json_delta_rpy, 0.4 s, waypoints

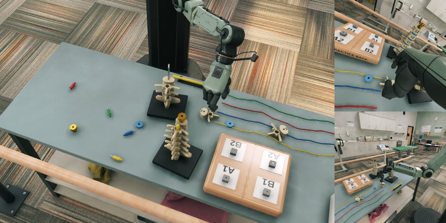R 659 334 99, 9 12 -99, 91 -41 3, 28, tips 22 23 129, 22 89 130, 8 53 89, -13 48 80. Base. Camera 1452 271 1097, -58 -10 -81, -18 98 1

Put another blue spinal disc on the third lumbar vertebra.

{"arm": {"position": {"x": 8.5, "y": 41.0, "z": -68.5}, "rotation": {"roll": 1.2, "pitch": -0.8, "yaw": -10.9}, "thumb": {"thumb_x": -0.2, "thumb_y": -0.1, "thumb_z": 0.0}, "index": {"index_x": 0.0, "index_y": 0.1, "index_z": 0.1}, "middle": {"middle_x": 0.0, "middle_y": -0.8, "middle_z": -0.4}, "ring": {"ring_x": 0.0, "ring_y": 0.0, "ring_z": 0.1}}}
